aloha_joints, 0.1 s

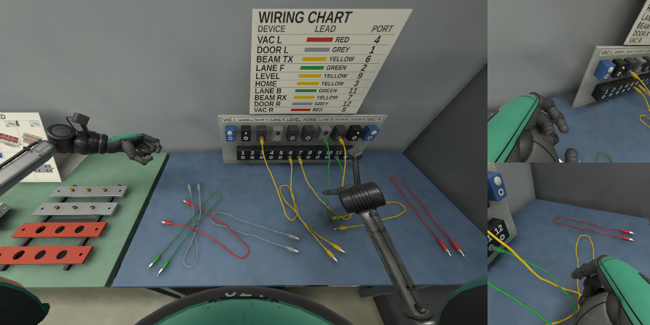R joints -14 21 -3 134 -19 -95 109, 387 -329 141, 54 8 -84, 1 -100 -8, 70, tips 15 -12 123, 15 103 124, 6 44 74, -10 40 66, -22 39 60. L joints 25 64 -24 86 117 -61 -2, 482 290 216, -22 -73 -65, -97 24 5, 11, tips 17 -28 106, 17 -66 108, 6 -43 74, -10 -40 66, -22 -39 60. Torso joints 385. Base. Head 0 45. Camera 89 0 595, 70 0 -72, 0 -100 0
[0.436, 1.125, -0.424, 1.508, 2.050, -1.057, -0.039, 0.12, 0.017, -0.028, 0.106, 0.017, -0.066, 0.108, 0.006, -0.043, 0.074, -0.010, -0.040, 0.066, -0.022, -0.039, 0.060, -0.244, 0.368, -0.045, 2.343, -0.327, -1.662, 1.897, 0.73, 0.015, -0.012, 0.123, 0.015, 0.103, 0.124, 0.006, 0.044, 0.074, -0.010, 0.040, 0.066, -0.022, 0.039, 0.060, 0.385, 0.000, 0.000, 0.000, -0.002, 0.784]

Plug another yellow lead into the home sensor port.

[0.436, 1.126, -0.424, 1.510, 2.050, -1.056, -0.037, 0.12, 0.017, -0.028, 0.106, 0.017, -0.066, 0.108, 0.006, -0.043, 0.074, -0.010, -0.040, 0.066, -0.022, -0.039, 0.060, -0.313, 0.444, 0.076, 2.336, -0.148, -1.531, 1.765, 0.53, 0.015, 0.004, 0.124, 0.015, 0.092, 0.126, 0.006, 0.044, 0.073, -0.010, 0.040, 0.066, -0.021, 0.039, 0.059, 0.385, 0.000, 0.000, 0.000, -0.001, 0.782]
